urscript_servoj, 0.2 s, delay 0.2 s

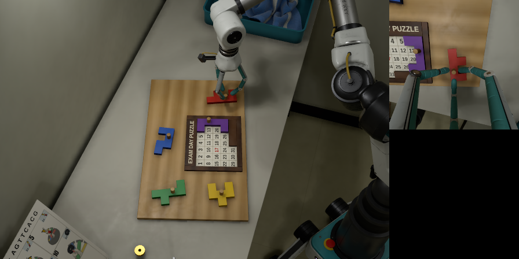R joints 65 132 -78 116 -76 69 -40, 202 -572 854, 0 0 -100, -91 -41 0, 28, tips 0 -21 199, 17 10 200, -18 10 199. Torso joints 248. Camera 889 252 2166, -32 -48 -82, -82 58 -1
servoj([1.1278, 2.2964, -1.3548, 2.0290, -1.3300, 1.2030, -0.6971])
rq_move(214)
set_thumb([0.000, -0.021, 0.199])
set_index([0.017, 0.010, 0.200])
set_middle([-0.018, 0.010, 0.199])
set_torso([0.248])

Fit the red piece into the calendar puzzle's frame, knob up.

servoj([1.1246, 2.2816, -1.3942, 2.0324, -1.3536, 1.1619, -0.6870])
rq_move(243)
set_thumb([0.000, -0.012, 0.199])
set_index([0.007, 0.004, 0.199])
set_middle([-0.009, 0.005, 0.199])
